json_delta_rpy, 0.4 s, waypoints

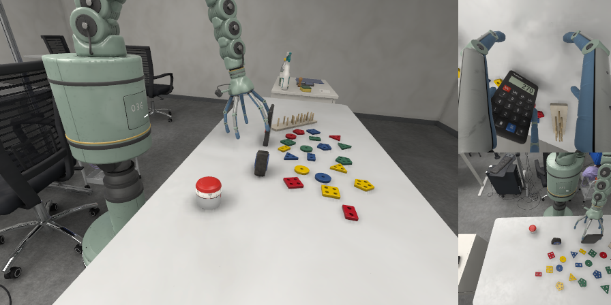R 518 156 55, 29 0 -96, 29 95 9, 172, tips 0 -93 192, 86 -28 191, 53 73 192, -55 76 191, -90 -29 191. Camera 638 -682 365, -21 87 -45, 97 25 4

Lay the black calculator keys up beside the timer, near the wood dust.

{"arm": {"position": {"x": 0.0, "y": -0.1, "z": 1.7}, "grip": 0.91, "thumb": {"thumb_x": 0.0, "thumb_y": 3.9, "thumb_z": 0.6}, "index": {"index_x": -6.6, "index_y": 2.2, "index_z": 0.5}, "middle": {"middle_x": -3.4, "middle_y": -4.3, "middle_z": 0.5}, "ring": {"ring_x": 3.1, "ring_y": -4.5, "ring_z": 2.1}, "little": {"little_x": 4.5, "little_y": 1.7, "little_z": 1.9}}}
